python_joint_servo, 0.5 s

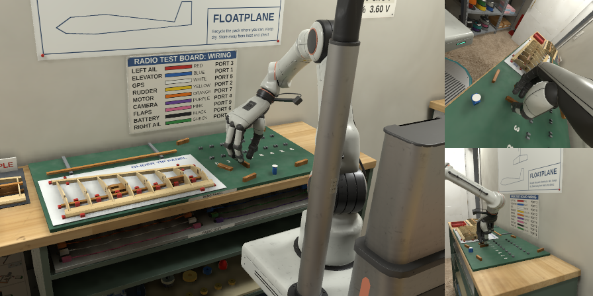R joints 18 17 104 7 95 -156, 515 -18 50, 0 4 -100, -11 99 4, 21, tips 21 45 177, 34 88 178, 9 88 177, -14 57 94, -31 55 85. Torso joints 427. Camera -654 720 669, 80 -45 -40, -47 -88 4
arm.servo_j([0.313, 0.300, 1.811, 0.126, 1.665, -2.729])
arm.gripper.move(0.021)
arm.move_thumb(0.021, 0.045, 0.177)
arm.move_index(0.034, 0.088, 0.178)
arm.move_middle(0.009, 0.088, 0.177)
arm.move_ring(-0.014, 0.057, 0.094)
arm.move_little(-0.031, 0.055, 0.085)
torso.move(0.427)

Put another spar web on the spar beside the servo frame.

arm.servo_j([0.310, 0.316, 1.826, 0.142, 1.624, -2.720])
arm.gripper.move(0.022)
arm.move_thumb(0.021, 0.045, 0.176)
arm.move_ring(-0.014, 0.056, 0.093)
arm.move_little(-0.030, 0.055, 0.085)
